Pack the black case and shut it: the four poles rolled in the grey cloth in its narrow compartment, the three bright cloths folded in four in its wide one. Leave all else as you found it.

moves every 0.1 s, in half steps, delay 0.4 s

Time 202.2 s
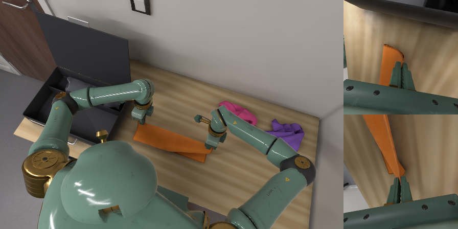C566 R541747324491597476535526590004e589671284 L467748352491597476535526590003e403696347

R513526532492500503500 L513526534493500504500
R512520530492500503500 L513520532492500503500
R510514524 L508512523494500502500
R507508515498500501500 L505506515
R504502507 L503502508
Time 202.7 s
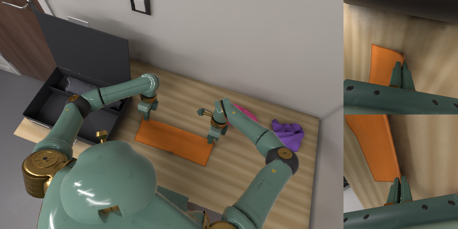C566 R544755332488594467534535587004e582675290 L470756360487594467534535587003e413699346

hold
hold
hold
hold
R499498498500500500506 L499498498498500501514
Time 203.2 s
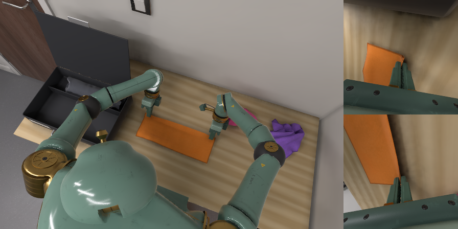C566 R546759338486592463533539586004e575678295 L472759366486592463533539586003e421699346

L500498500498500501506
hold
R500498500 L500498500
R500498500500500500506 L500496500500500500508
R501498502 L501496502
R501496504 L501498504
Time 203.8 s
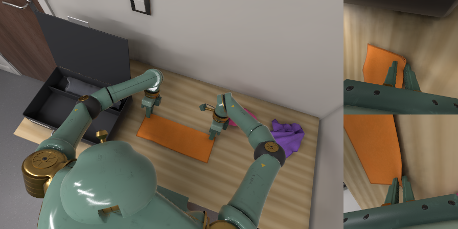C566 R546759338486592463533539586010e576677295 L472759366486592463533540586010e421699346

R501496504 L501498504
R503492508 L503492508
R504486513 L506486513
R506472519502500499506 L508472518504500499505
R510454522506500498500 L510454522508500497500
